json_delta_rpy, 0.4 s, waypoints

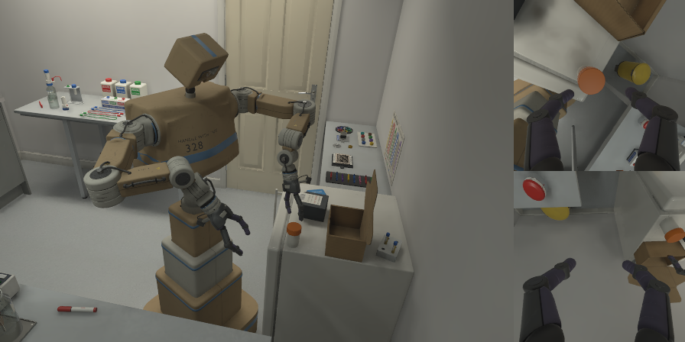R 486 -202 248, 51 35 -79, -47 88 9, 71, tips 0 -44 146, 0 44 147. L 451 140 154, 30 -8 -95, 85 -42 31, 79, tips 0 48 146, 0 -47 146. Base. Camera 1064 -837 991, -56 67 -49, 75 66 4

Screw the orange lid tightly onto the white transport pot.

{"right": {"position": {"x": -14.7, "y": 86.9, "z": -47.1}, "rotation": {"roll": 2.2, "pitch": -4.2, "yaw": 9.1}, "thumb": {"thumb_x": 0.0, "thumb_y": -0.2, "thumb_z": 0.0}, "index": {"index_x": 0.0, "index_y": 0.3, "index_z": -0.3}}, "left": {"position": {"x": 1.4, "y": 0.3, "z": 22.0}, "rotation": {"roll": -7.6, "pitch": 10.6, "yaw": 45.0}, "index": {"index_x": 0.0, "index_y": -0.5, "index_z": 0.0}}, "base": {"forward": 0.2, "left": -0.2, "turn_left": 0.0}}
